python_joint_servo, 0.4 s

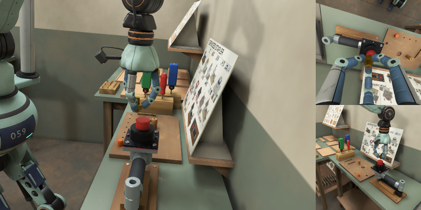R joints 5 25 86 1 62 -96, 527 -42 241, -1 1 -100, -2 100 1, 18, tips 0 -16 146, 14 9 147, -15 9 146. Torso joints 279. Base. Camera 747 -571 466, -28 89 -37, 94 33 8
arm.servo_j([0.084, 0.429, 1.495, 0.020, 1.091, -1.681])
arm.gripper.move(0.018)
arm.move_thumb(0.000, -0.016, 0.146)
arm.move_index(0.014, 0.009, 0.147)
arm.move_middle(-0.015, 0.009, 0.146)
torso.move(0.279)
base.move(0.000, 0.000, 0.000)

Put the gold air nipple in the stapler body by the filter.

arm.servo_j([0.222, 0.558, 1.275, 0.032, 1.187, -2.119])
arm.gripper.move(0.003)
arm.move_thumb(0.000, -0.002, 0.139)
arm.move_index(-0.006, -0.003, 0.135)
arm.move_middle(0.003, -0.001, 0.136)
